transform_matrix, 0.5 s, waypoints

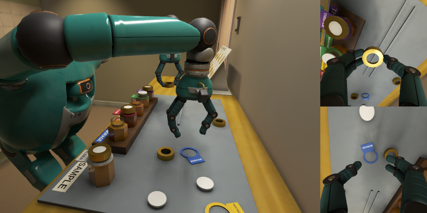R 615 -169 93, -2 -1 -100, -91 -41 2, 54, tips 0 -36 145, 12 35 147, -12 35 146. L 469 177 128, 1 1 -100, 86 50 1, 39, tips 0 28 144, 12 -28 146, -12 -29 146. Base. Camera 664 -628 330, -26 90 -36, 96 29 2
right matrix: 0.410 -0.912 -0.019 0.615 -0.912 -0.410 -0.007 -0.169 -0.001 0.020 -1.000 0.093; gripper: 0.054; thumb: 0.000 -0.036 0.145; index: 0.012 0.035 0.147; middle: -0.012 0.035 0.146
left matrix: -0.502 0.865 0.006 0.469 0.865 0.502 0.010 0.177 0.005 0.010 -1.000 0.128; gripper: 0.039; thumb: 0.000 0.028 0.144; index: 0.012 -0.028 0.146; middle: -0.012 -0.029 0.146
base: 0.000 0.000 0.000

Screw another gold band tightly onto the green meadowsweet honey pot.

right matrix: 0.583 -0.812 -0.013 0.637 -0.812 -0.583 -0.008 -0.178 -0.001 0.015 -1.000 0.061
left matrix: -0.883 0.469 0.001 0.385 0.469 0.883 0.007 0.099 0.003 0.007 -1.000 0.132; gripper: 0.024; thumb: 0.000 -0.001 0.132; index: 0.012 -0.005 0.139; middle: -0.012 -0.004 0.138
